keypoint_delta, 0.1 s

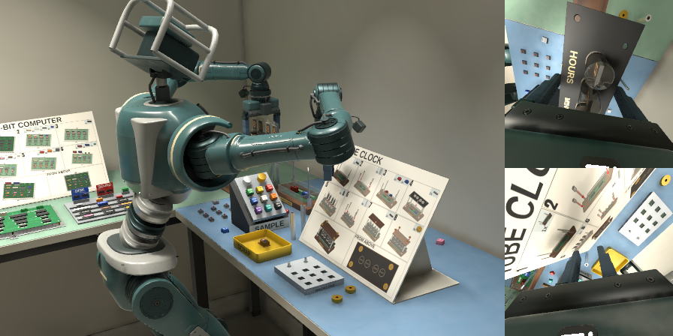R 174 505 1617, 0 100 0, -27 0 -96, 32. L 4 502 2062, -2 100 0, 88 2 47, 99. Base. Camera 1512, -2 28 96, 100 5 0

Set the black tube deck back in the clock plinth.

R500500500500500500500500500 L555470476491498494511500505 B500500500
